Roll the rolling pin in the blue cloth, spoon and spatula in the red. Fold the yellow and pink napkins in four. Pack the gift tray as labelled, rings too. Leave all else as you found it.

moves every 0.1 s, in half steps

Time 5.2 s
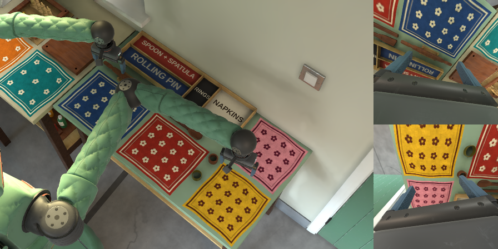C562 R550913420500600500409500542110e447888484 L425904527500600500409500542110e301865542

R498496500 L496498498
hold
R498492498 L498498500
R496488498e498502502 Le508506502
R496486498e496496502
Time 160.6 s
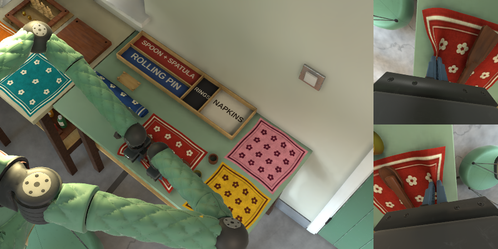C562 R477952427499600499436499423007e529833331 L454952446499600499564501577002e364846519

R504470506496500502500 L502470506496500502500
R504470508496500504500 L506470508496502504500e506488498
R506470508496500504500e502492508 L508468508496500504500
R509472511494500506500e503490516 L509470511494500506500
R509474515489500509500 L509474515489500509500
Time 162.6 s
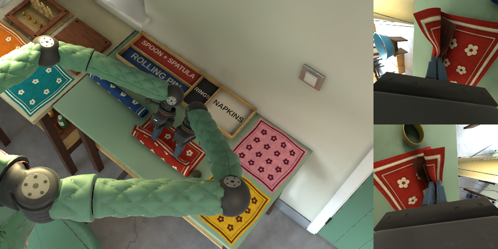C562 R493942445463581455448442437006e532831363 L470942464463582456553558562002e370858510

R508514508487500509500 L506516508487500511500
R506512508490500507500 L504512506492500508500
R504514506492500506500 L502514506494500506500
R502514506494500506500 L502514506494500506500
R502514504494500506500 L502514504494500506500
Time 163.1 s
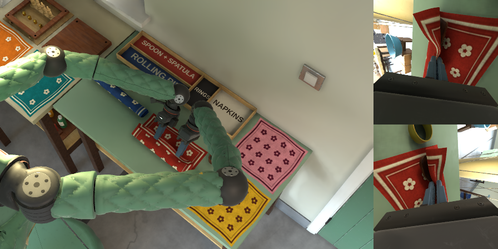C562 R494947447457573448453432444006e531835371 L471947467457574448547568556002e375864504

R502510504496500504500 L502510502496500504500
R500506502496500502500 L500506502496500502500
L498502500498500502500
R498498498
hold
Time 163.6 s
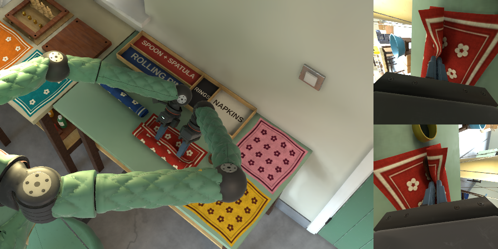C562 R495949448455571446454429446006e530836374 L472949467455571446546571554002e377867501

hold
R498498502 L498498502
R500498504 L500498504
R504498504 L502498504
R504498506 L504498506
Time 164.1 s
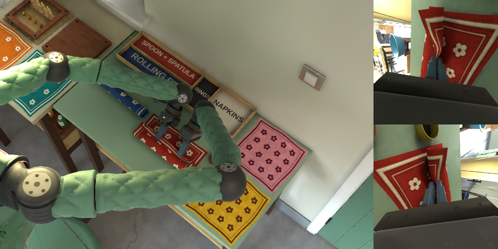C562 R496949449455571446454429446006e530837375 L473949468455571446545571554002e377867500

R504498506 L504498506
R504498506 L504498506
R504498506 L504498504
R502498504 L502498504
hold
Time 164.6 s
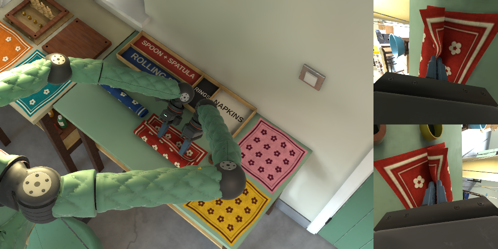C562 R497950451455571446454429446006e530837376 L474950470455571446545571554002e379867498

hold
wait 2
R498498500500500500506
R500498500500500500509
R500498502
R500498502500500500503
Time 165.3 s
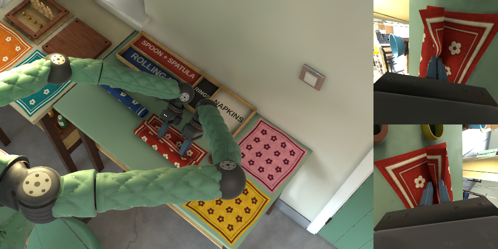C562 R498950451455571446454429446015e530837377 L474950470455571446546571554002e379867498

R502494506504502498500
R506488508506502496503
R507482510508502494500
R507478512510502495500
R505476512512502495500
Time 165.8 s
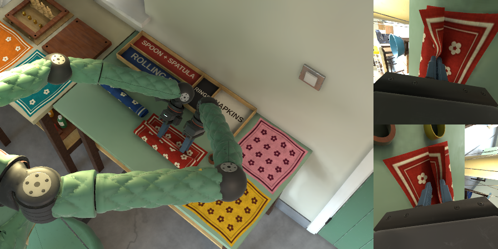C562 R500947454456575451451434442021e530836374 L474950470455571446546571554002e379867498

R502476508512502493509e502488496
R498478502515502491500 Le519502477
R494478500519500487507
R492476496521500485500
R488478493521502483506
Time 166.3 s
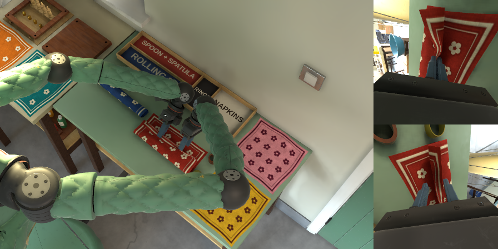C562 R499942455464586464445449434037e532830365 L474950470455571446546571554002e379866498

R486480491523502483500
R484482491525500483507
R486486491523502483500
R487490489521502483505
R483496487521500485500
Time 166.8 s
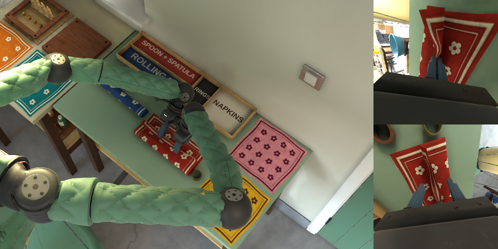C562 R496938452479596484438474426055e531828350 L474950470455571446546571554002e379866498

R481500487519500485505
R481504485517500485500
R481506485517500485506
R485506485517500487500
R489502489515500489500
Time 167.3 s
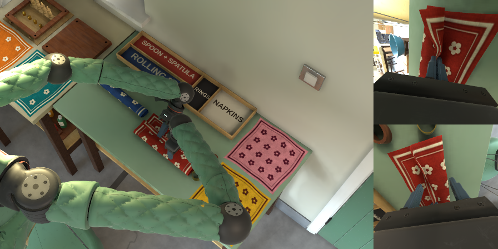C562 R492940449492600501436496423066e530829340 L474950470455571446546571554002e379867498

R492500494
hold
hold
hold
hold
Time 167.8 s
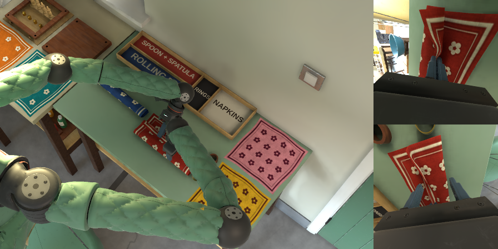C562 R492941448495600504436500423066e530829338 L474950470455571446546571554002e379867498

hold
R496498498500500500495
R494500498500500500490
R492504498
R490506495500500498495
R490506495
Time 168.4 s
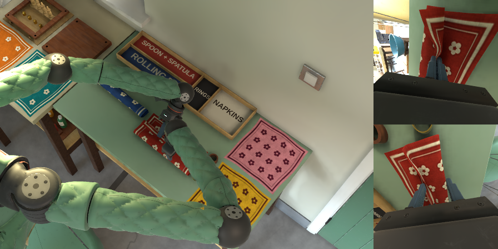C562 R490942447495600504436500423051e530830339 L474950470455571446546571554002e379867498

R492508496
R494510496
R496510498500500500497
R496512498
R496514498
